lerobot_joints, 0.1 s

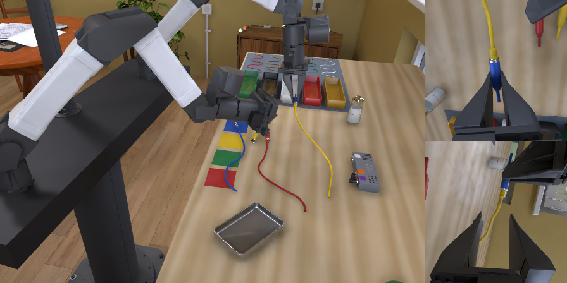R joints 42 49 100 -43 97 91, 520 141 110, 80 54 -27, 21 16 96, 37. L joints 2 45 65 59 85 97, 564 219 108, 18 -10 -98, -98 -9 -18, 12. Camera 604 -698 541, -25 80 -55, 95 30 1
{"right_j1.pos": 41.7, "right_j2.pos": 48.8, "right_j3.pos": 99.8, "right_j4.pos": -42.9, "right_j5.pos": 97.1, "right_j6.pos": 91.3, "right_grip.pos": 49, "left_j1.pos": 2.4, "left_j2.pos": 44.6, "left_j3.pos": 65.0, "left_j4.pos": 59.4, "left_j5.pos": 84.6, "left_j6.pos": 97.4, "left_grip.pos": 16}

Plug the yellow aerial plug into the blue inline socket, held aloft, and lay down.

{"right_j1.pos": 40.6, "right_j2.pos": 43.3, "right_j3.pos": 100.8, "right_j4.pos": -34.7, "right_j5.pos": 92.6, "right_j6.pos": 75.6, "right_grip.pos": 49, "left_j1.pos": 2.4, "left_j2.pos": 44.6, "left_j3.pos": 65.0, "left_j4.pos": 59.4, "left_j5.pos": 84.6, "left_j6.pos": 97.4, "left_grip.pos": 3}
